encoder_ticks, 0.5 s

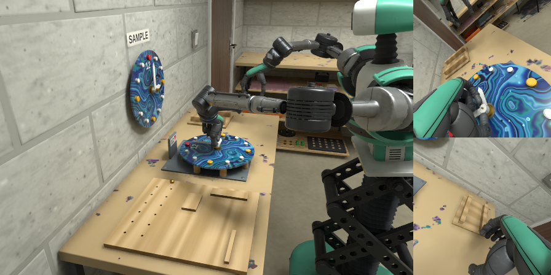R joints 123 66 -100 129 -111 86 -102, 470 -214 155, -1 0 -100, 96 -27 -1, 60, tips 15 9 124, 21 84 126, 4 85 125, -12 85 121, -28 87 109. L joints 110 41 -109 81 133 -60 -63, 554 117 61, 0 1 -100, -2 100 1, 10, tips 17 -30 107, 17 -64 108, 6 -44 74, -10 -40 66, -21 -39 60. Torso joints 217. Base. Camera 349 1050 528, 23 -88 -42, -97 -25 0
3446,2800,907,3514,786,3021,890,60,15,9,124,21,84,126,4,85,125,-12,85,121,-28,87,109,3302,2517,806,2965,3564,1368,1327,10,17,-30,107,17,-64,108,6,-44,74,-10,-40,66,-21,-39,60,217,0,0,2048

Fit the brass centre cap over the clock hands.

3447,2799,907,3515,786,3022,891,60,15,9,124,21,84,126,4,85,125,-13,85,122,-27,87,109,3364,2556,756,3000,3557,1422,1435,9,17,-29,107,17,-64,108,6,-44,75,-11,-40,66,-21,-39,60,217,0,0,2048
